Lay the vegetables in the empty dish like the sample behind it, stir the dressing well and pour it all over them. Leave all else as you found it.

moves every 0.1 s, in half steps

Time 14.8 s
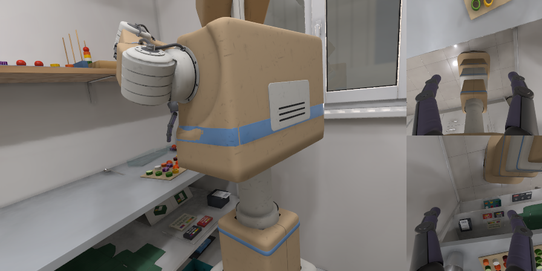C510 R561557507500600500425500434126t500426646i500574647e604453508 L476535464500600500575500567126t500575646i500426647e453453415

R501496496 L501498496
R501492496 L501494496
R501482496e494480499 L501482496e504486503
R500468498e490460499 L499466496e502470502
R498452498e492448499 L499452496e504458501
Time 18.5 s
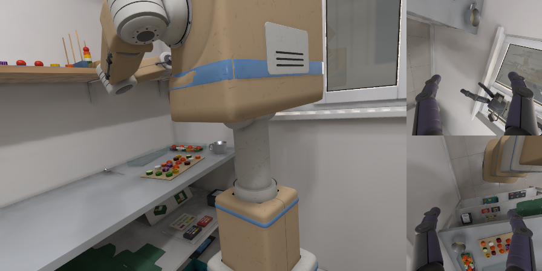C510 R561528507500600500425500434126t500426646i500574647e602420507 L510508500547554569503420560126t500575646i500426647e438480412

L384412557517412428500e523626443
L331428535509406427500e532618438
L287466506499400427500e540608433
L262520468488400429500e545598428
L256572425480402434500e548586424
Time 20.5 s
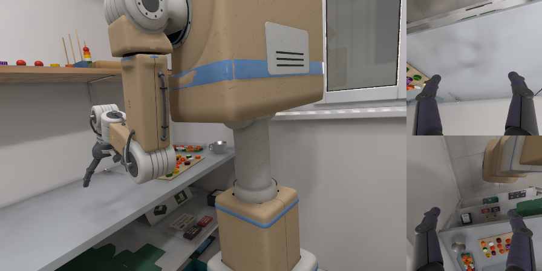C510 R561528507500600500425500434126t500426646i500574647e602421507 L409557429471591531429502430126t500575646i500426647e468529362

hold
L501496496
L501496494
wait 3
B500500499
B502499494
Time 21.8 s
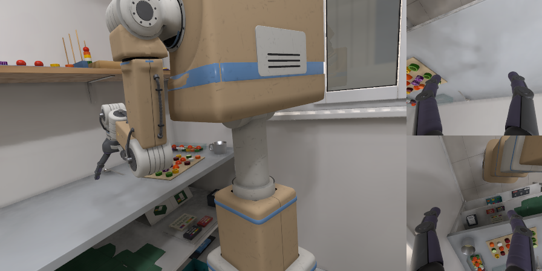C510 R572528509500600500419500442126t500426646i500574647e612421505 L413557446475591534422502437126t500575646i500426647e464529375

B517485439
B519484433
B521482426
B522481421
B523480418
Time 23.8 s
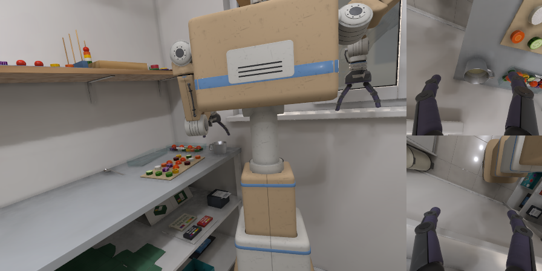C510 R661528478500600500404500527126t500426646i500574647e683421443 L513557564511591541402502522126t500575646i500426647e489529478

hold
hold
hold
hold
E508500
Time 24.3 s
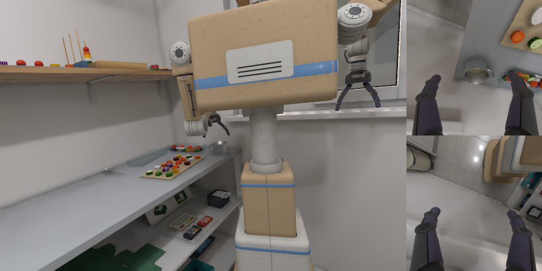C510 R661528478500600500404500527126t500426646i500574647e683421444 L513557563511591541402502522126t500575646i500426647e489529479

E527500
E554500
E585501
E614501
E638501
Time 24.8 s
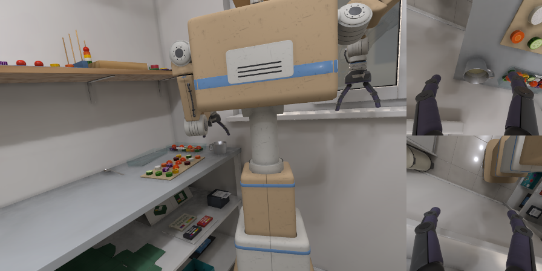C510 R661528478500600500404500527126t500426646i500574647e683421444 L513557563511591541402502522126t500575646i500426647e489529478

E657501
E668501
E672501
E669501
E659501
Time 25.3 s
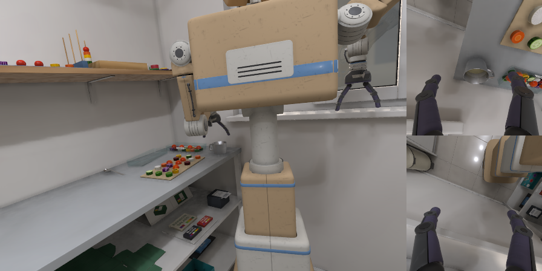C510 R661528478500600500404500527126t500426646i500574647e683421444 L513557563511591541402502522126t500575646i500426647e489529478

E641501
E619501
E590500
E557500
hold
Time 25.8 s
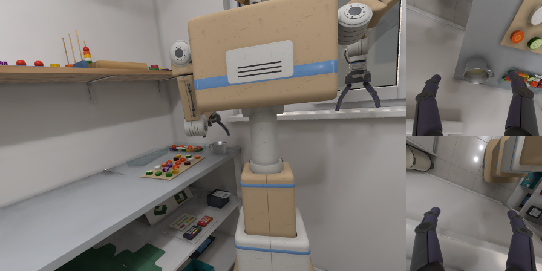C510 R661528478500600500404500527126t500426646i500574647e683421444 L513557563511591541402502522126t500575646i500426647e489529478

hold
hold
hold
hold
hold
L480502482494484499500t500498500i500502500
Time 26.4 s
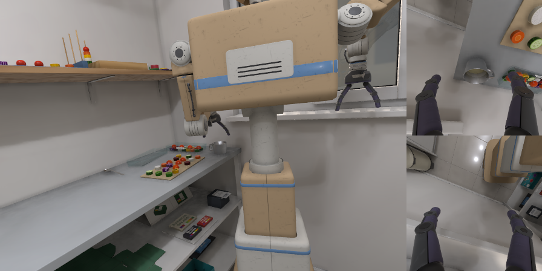C510 R661528478500600500404500527126t500426646i500574647e683421444 L513557563511591541402502521126t500574646i500426647e489529478

L460508462488466497500t500488500i500512500
L435514441482446496500t500488500i500512500
L419518425479430495500t500490500i500511500
L410520417479422498500t500493500i500511500
L409520415480420500500t500495500i500511500
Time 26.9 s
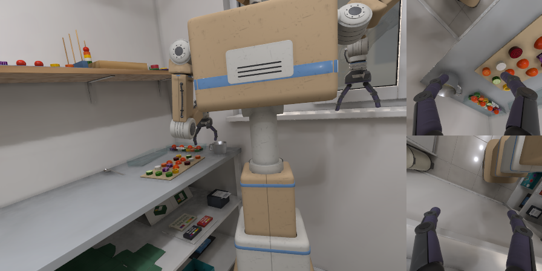C510 R661528478500600500404500527126t500426646i500574647e683421443 L494562546494596527406504466098t500558647i500444647e475529472

L409520415482418503500t500495500i500511500
L410520417485418506500t500494500i500511500
L409522415490418510500t500493500i500511500
L410522417492420513500t500492500i500511500
L408522416496418518500t500492500i500511500
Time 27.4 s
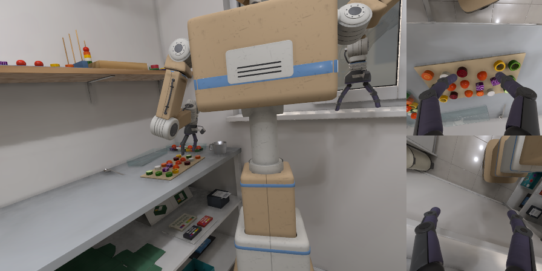C510 R661528478500600500404500527126t500426646i500574647e683421444 L471568524475597506453494412071t500548647i500461647e458524461

L412520418500420520500t500492500i500511500
L410522417503420525500t500492500i500505500
L416520420506424525500t500493500i500504500
L432516436505440521500t500489500
L451510452504456516500t500493499i500513497
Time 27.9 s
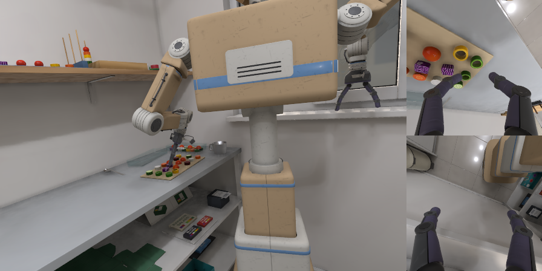C510 R661528478500600500404500527126t500426646i500574647e683421444 L450573505459590488515494401048t500534647i500469647e445516451

L474504474503476510500i500501500
L489502488t500498500i500498500
hold
L499498498500500500500
hold
L499498498
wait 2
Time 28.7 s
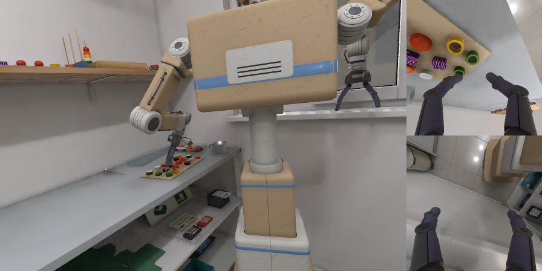C510 R661528478500600500404500527126t500426646i500574647e683421444 L447573502457589486523495403045t500531646i500470646e444514450

hold
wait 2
L502512499
L500526500
L500544500
L498554501
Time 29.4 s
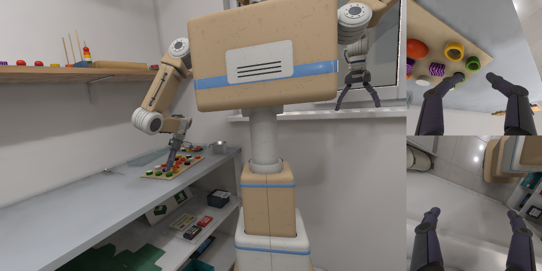C510 R661528478500600500404500527126t500426646i500574647e683421444 L448580503456589485523495403045t500531646i500470646e445515451

L498550501
L499534498
L499516498
hold
hold
Lt500495500i500504501
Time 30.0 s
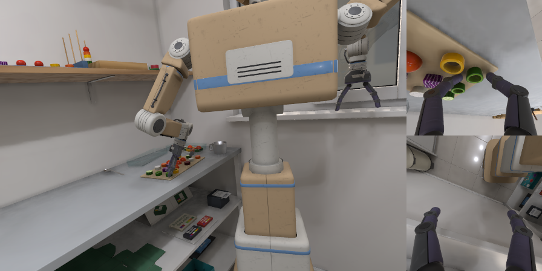C510 R661528478500600500404500527126t500426646i500574647e683421444 L447587503456589486523496403044t500531646i500470646e448517451

hold
Lt500494500i500505500
Lt500494500i500506500
Lt500494500i500506500
Lt500499500i500501500
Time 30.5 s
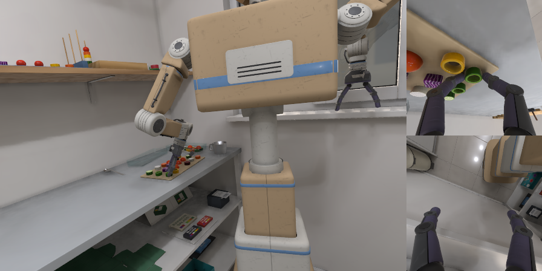C510 R661528478500600500404500527126t500426646i500574647e683421444 L447587503456589486523496403032t500523647i500475647e448517451

Lt500497498i500506498
Lt500496498i500508498
L499498498t500494498i500508498
L499484498t500496499i500505499
L499468498
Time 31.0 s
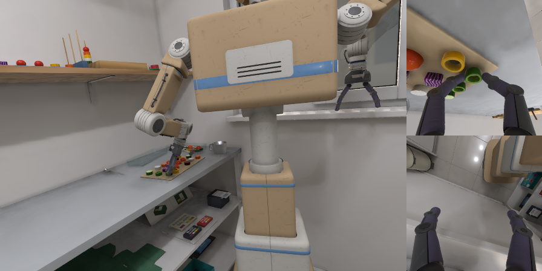C510 R661528478500600500404500527126t500426646i500574647e683421444 L447585503457589486523496403030t500523646i500476647e447517451

L499448498
L500438497
L499442498
L499456498
L499476498
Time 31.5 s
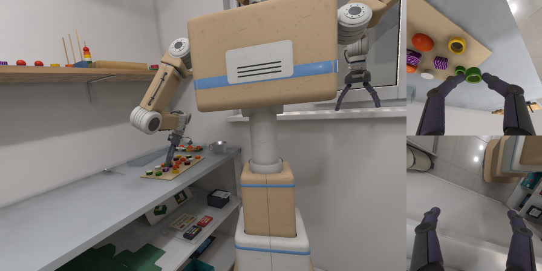C510 R661528478500600500404500527126t500426646i500574647e683421444 L448572503457589486522496403030t500523646i500476647e444514450

L499490498
hold
hold
B501500499
B506502492
B516506480
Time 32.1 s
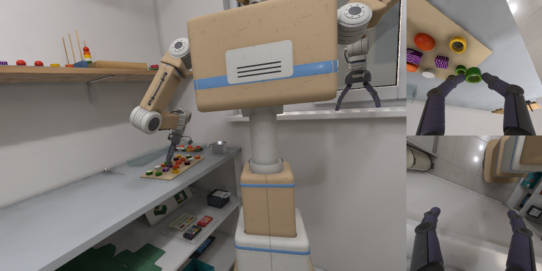C510 R661528477500600500404500528126t500426646i500574647e683421444 L448572504456589486522496403030t500523646i500476647e444514453

B528510467
B537513456
B542514451
B541514451
B537513456
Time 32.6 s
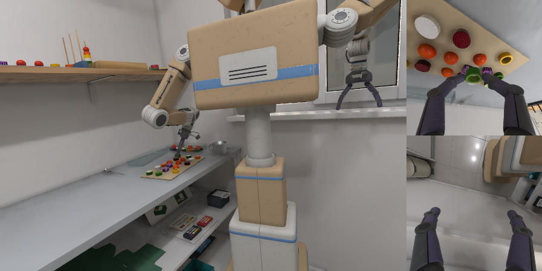C510 R664528481500600500409500542126t500426646i500574647e681421443 L457572539455589492507495400030t500523646i500476647e446514487

B529510466
B517506480
hold
hold
hold
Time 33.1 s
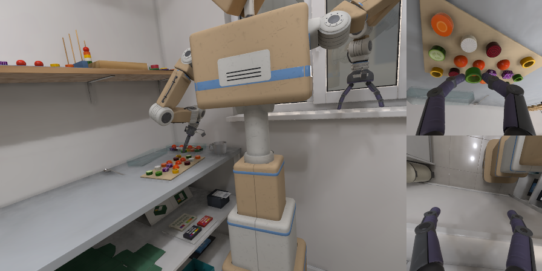C510 R666528481500600500412500548126t500426646i500574647e680421442 L463572552455589496501495400030t500523646i500476647e448514502

hold
hold
hold
hold
hold
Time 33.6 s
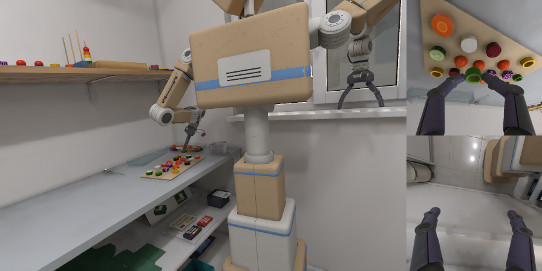C510 R666528481500600500412500548126t500426646i500574647e680421443 L464572553454589496501495400030t500523646i500476647e448514503

hold
hold
L485498516500510497500
L467500537498522496500
L443502562498536493500
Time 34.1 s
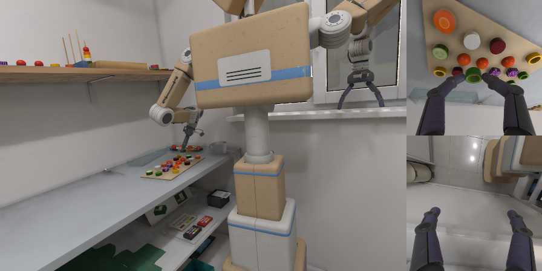C510 R666528481500600500412500548126t500426646i500574647e680421443 L461572556456590498493495400030t500523646i500476647e449515502

L426502581499548492500
L415500593501556493500
L415498593501558496500
L412500596501560499500i500506498
L413502592503558503500t500496499i500507498
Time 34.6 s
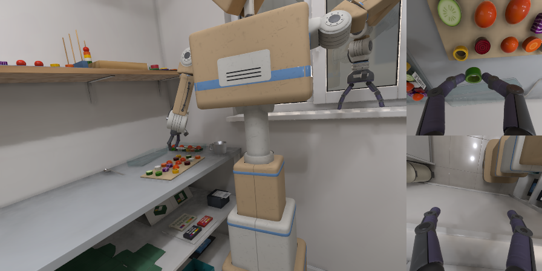C510 R666528481500600500412500548126t500426646i500574647e680421443 L441573580465592516449496414030t500523646i500476646e469525504

L412502593504558504500
L413502592506558505500
L416502592507556507500
L415500596509558508500
L414500597509558511500
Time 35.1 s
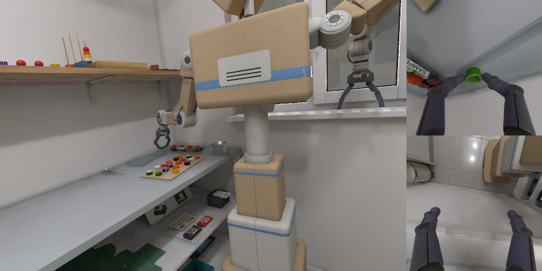C510 R666528481500600500412500548126t500426646i500574647e680421443 L419575605475590535414496450030t500523646i500476646e473524530

L420500590511552512500
L438496570509540511500
L458494548507530507500
L479494524504516504500
L491494508
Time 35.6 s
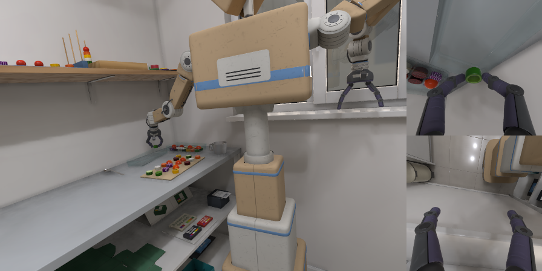C510 R666528481500600500412500548126t500426646i500574647e680421443 L405575621483587547402491480030t500523646i500476646e456511543

L497494500501502501500i500505499
hold
hold
hold
Lt500497500
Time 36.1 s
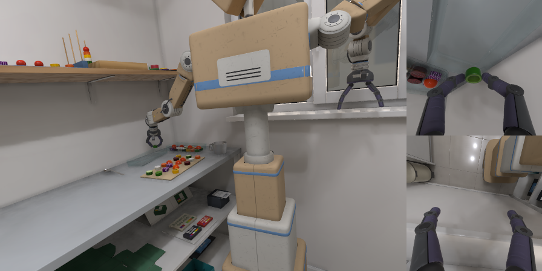C510 R666528481500600500412500548126t500426646i500574647e680421443 L404575622483586548402491481030t500523646i500476646e456510543

hold
L503494497
hold
hold
hold
L502508494
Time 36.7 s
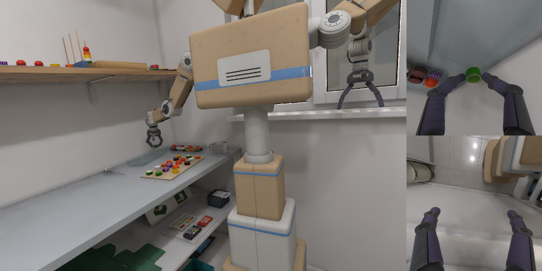C510 R666528481500600500412500548126t500426646i500574647e680421443 L405575622483586548402491481030t500523647i500476646e456510543

L504522493
L504540493
L501550496
L503546497
L500530497
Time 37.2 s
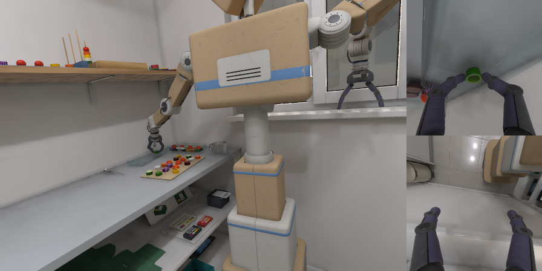C510 R666528481500600500412500548126t500426646i500574647e680421443 L405586621483586548402491481030t500523647i500476646e454507545

L500512497
L501502496
hold
hold
Lt500497499i500504499
Lt500499500i500501500
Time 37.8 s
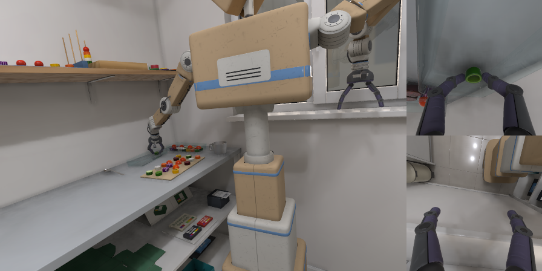C510 R666528481500600500412500548126t500426646i500574647e680421443 L405587621483586548402491481030t500523647i500476646e453506546

Lt500501500i500499500
Lt500503500i500497500
Lt500504500i500497500
Li500497500
hold
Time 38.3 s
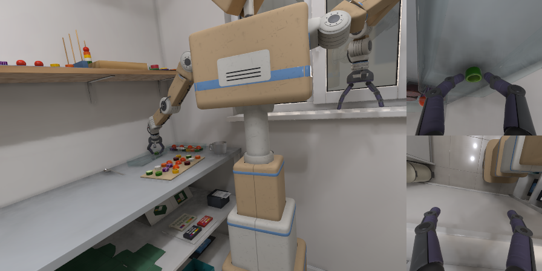C510 R666528481500600500412500548126t500426646i500574647e680421443 L405587621483586548402491481038t500527647i500472647e453506546

hold
L501494499
L501492499
L500486497t500501500i500501500
L500466497
L502446494t500500499
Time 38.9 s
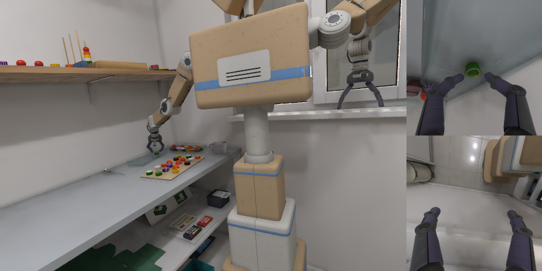C510 R666528481500600500412500548126t500426646i500574647e680421443 L405583621482586547402491480039t500528647i500473647e454508544

L505432470494500500500e526540464
L508432440487502502500
L508456403480504504500
L512482377473506506500
L516498364470506503500
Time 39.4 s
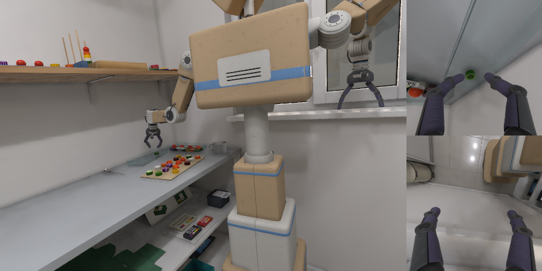C510 R666528481500600500412500548126t500426646i500574647e680421443 L407572599480592534402485485038t500528646i500473647e461519532

L520500360469506502500
L521500364467508501500
L526502365467508501500
L529502365467508498500
L532502368469508496500e557518489
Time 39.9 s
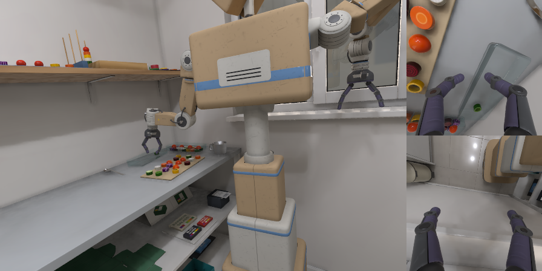C510 R666528481500600500412500548126t500426646i500574647e680421443 L414573564481598510402481496038t500528646i500473647e474526525

L537502367467508495500
L542502369468508493500
L543502370470506492500
L544502368468508491500
L546502373467508489500
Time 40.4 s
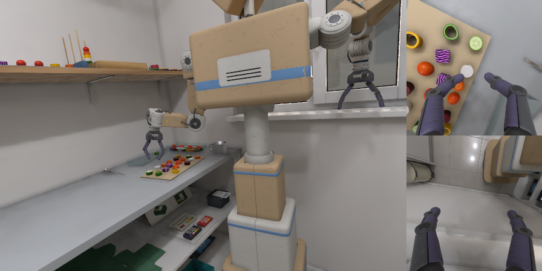C510 R666528481500600500412500548126t500426646i500574647e680421443 L424573530486598485401487507038t500528646i500473647e488529520

L549502375468508488500
L540502404477506490500
L528502432483504493500
L516500461
L505500483496500496500
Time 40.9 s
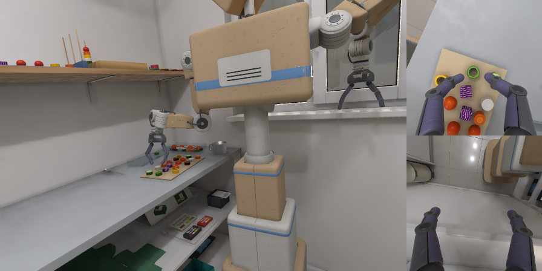C510 R666528481500600500412500548126t500426646i500574647e680421443 L433574511491595470401494512038t500528646i500473647e495530513

hold
hold
hold
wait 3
L497500500
hold
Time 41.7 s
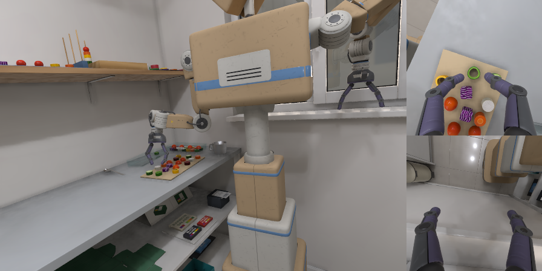C510 R666528481500600500412500548126t500426646i500574647e680421443 L432574511492595470401495512038t500528646i500473647e495530513

L497500500
hold
hold
L499510499t500503500i500497500
L499524499
L499542499t500503500i500497500
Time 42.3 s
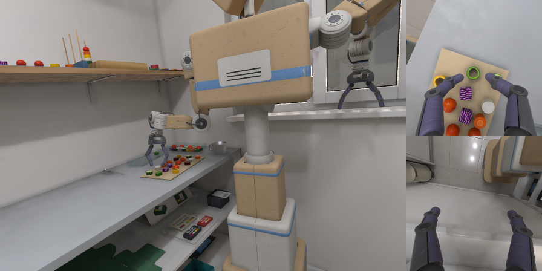C510 R666528481500600500412500548126t500426646i500574647e680421443 L432577511492595470401495512042t500530646i500471647e494530511

L497552497
L497548497
L499534499
L500518500
hold
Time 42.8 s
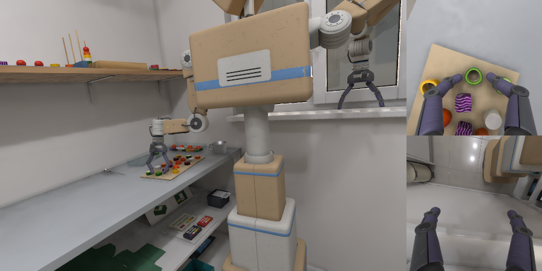C510 R666528481500600500412500548126t500426646i500574647e680421443 L432587511492595469401495512045t500531646i500470647e491529501

hold
Lt500495500i500505500
hold
Li500505500
Lt500496500i500505500
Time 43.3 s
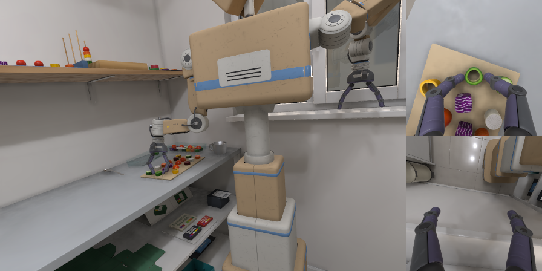C510 R666528481500600500412500548126t500426646i500574647e680421443 L432587511492595470401495512036t500527646i500474646e491529501

Lt500496500i500505500
Lt500496500i500505500
Lt500499499i500503499
Lt500496499i500507498
L499494499i500506498
L497472500t500495499i500506498
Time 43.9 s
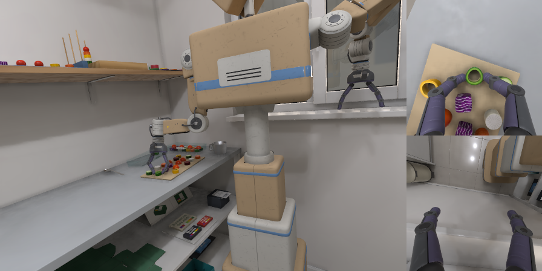C510 R666528481500600500412500548126t500426646i500574647e680421443 L432586511492595470401495512030t500524646i500477646e491529501

L497450503501498501500e517504553
L491440522506478508500e510502567
L484444539512454513500
L478466555515438516500
L476486564518430516500
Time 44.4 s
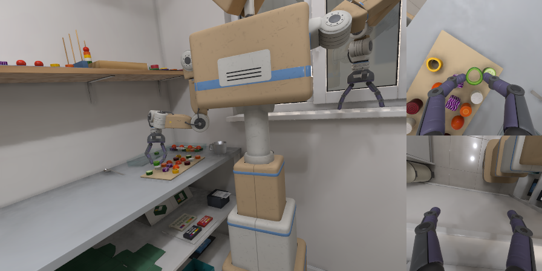C510 R666528481500600500412500548126t500426646i500574647e680421443 L430574518491597475402487484029t500524646i500478646e492530515

L474496568521426516500
L476498569522426514500
L476500572522422514500
L476498572522424511500
L479498572522424509500
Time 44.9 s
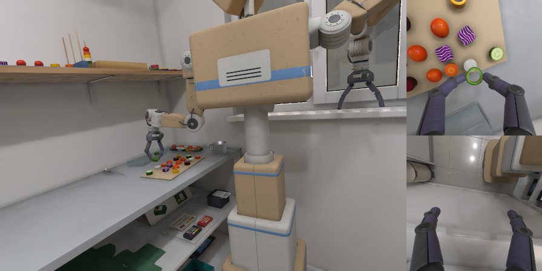C510 R666528481500600500412500548126t500426646i500574647e680421443 L424574537492599487436485424029t500524646i500478646e485529518

L480498573522422506500
L482498572521424503500
L483498573523424501500
L483498573521424500500
L485498575521422497500
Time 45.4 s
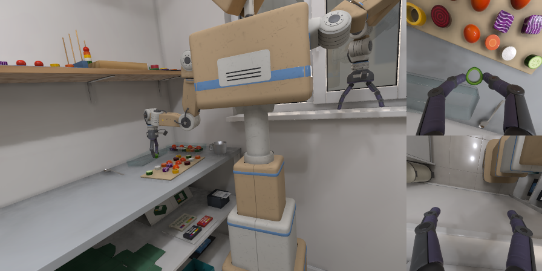C510 R666528481500600500412500548126t500426646i500574647e680421443 L419574557493600501501501400029t500524646i500478646e478527523

L486498573519424493500
L488498574521422492500
L488498577519422490500
L489498576518422489500
L491496577518422486500
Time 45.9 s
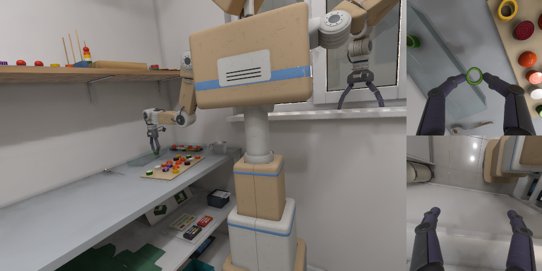C510 R666528481500600500412500548126t500426646i500574647e680421443 L416575578496599513565512425029t500524646i500478646e473523531

L492496576517424483500
L494496580517424481500
L495498578516424479500
L496498577514426478500
L496496577514428478500
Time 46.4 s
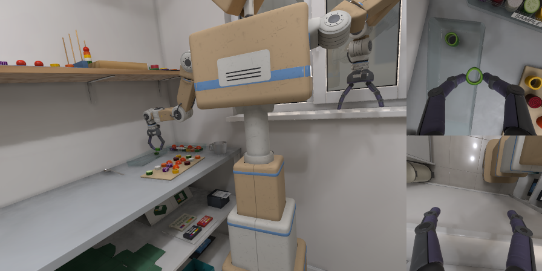C510 R666528481500600500412500548126t500426646i500574647e680421443 L414575599501597526599503485029t500524646i500478646e469516545

L496496577514428475500
L499496574513430474500
L501496557510444477500
L500496540506460484500
L500496521505478491500
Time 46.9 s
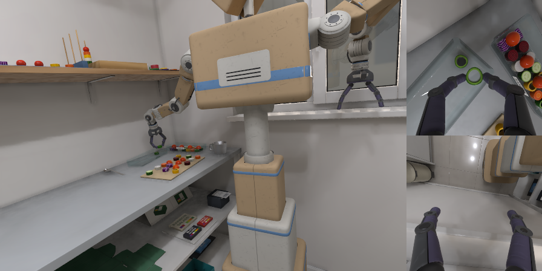C510 R666528481500600500412500548126t500426646i500574647e680421443 L414575616504593535591482538029t500524646i500478646e464504557

L502496507503492497500
hold
L501496499
hold
L500496497
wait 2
